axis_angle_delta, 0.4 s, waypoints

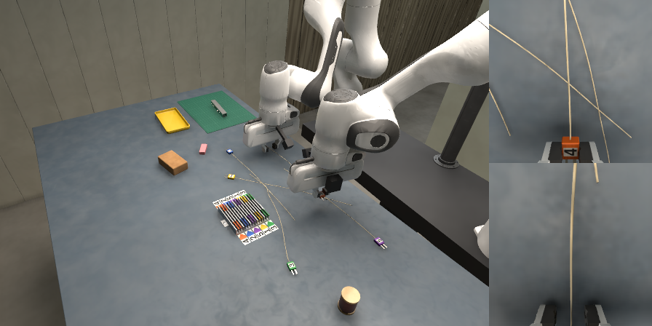R 498 -231 16, 0 0 -100, 100 4 0, 26. L 514 60 52, 0 0 -100, -99 14 0, 15. Camera 997 544 642, -37 -71 -60, -89 46 0

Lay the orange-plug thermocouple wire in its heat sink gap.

right position: 0.0 0.0 0.0
left position: 0.0 0.0 0.4; rotation: -0.06 0.49 0.87 0.3; gripper: 0.0
